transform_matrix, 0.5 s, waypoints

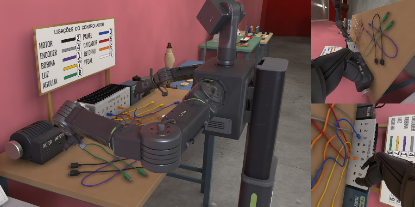R 557 -346 113, 49 -51 -71, 74 67 3, 17, tips 13 19 104, 13 60 105, 5 37 62, -8 34 55, -18 33 50. L 450 369 168, 57 -5 -82, 8 100 0, 17, tips 13 -18 105, 13 -60 106, 6 -36 62, -8 -33 56, -18 -33 50. Base. Camera -175 1148 652, 37 -87 -33, -92 -40 2
right matrix: -0.462 0.739 0.489 0.557 0.537 0.673 -0.509 -0.346 -0.705 0.027 -0.708 0.113; gripper: 0.017; thumb: 0.013 0.019 0.104; index: 0.013 0.060 0.105; middle: 0.005 0.037 0.062; ring: -0.008 0.034 0.055; little: -0.018 0.033 0.050
left matrix: -0.816 0.083 0.572 0.450 0.069 0.997 -0.046 0.369 -0.574 0.002 -0.819 0.168; gripper: 0.017; thumb: 0.013 -0.018 0.105; index: 0.013 -0.060 0.106; middle: 0.006 -0.036 0.062; ring: -0.008 -0.033 0.056; little: -0.018 -0.033 0.050
base: 0.000 0.000 0.000

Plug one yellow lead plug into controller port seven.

right matrix: -0.058 0.994 0.087 0.569 0.706 0.103 -0.700 -0.456 -0.706 0.020 -0.708 0.103; middle: 0.005 0.036 0.062; little: -0.018 0.033 0.051
left matrix: -0.816 0.083 0.572 0.450 0.069 0.997 -0.046 0.369 -0.574 0.002 -0.819 0.167; gripper: 0.018; middle: 0.006 -0.037 0.061
